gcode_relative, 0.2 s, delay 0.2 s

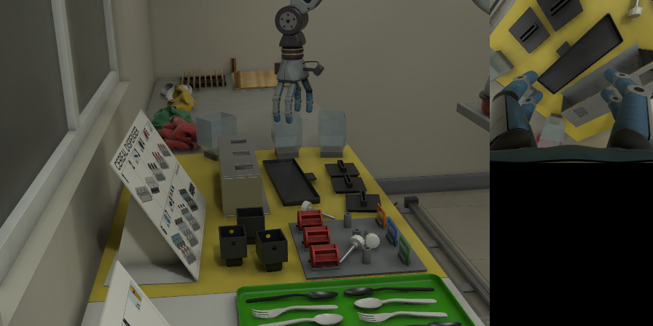R 739 -220 207, 0 0 -100, 58 81 0, 102, tips 18 -59 147, 18 58 147, -18 58 147, -18 -58 147. Base. Camera 973 1463 649, -5 -94 -33, -100 7 -4

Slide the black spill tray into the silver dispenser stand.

G91 G1 X-15.0 Y0.0 Z-43.0 A0.6 B-0.2 C-16.8 S76.3
M100 (thumb) 0.0 5.5 0.0
M100 (index) 0.0 -6.7 0.0
M100 (middle) 0.0 -6.7 0.0
M100 (ring) 0.0 6.7 0.0
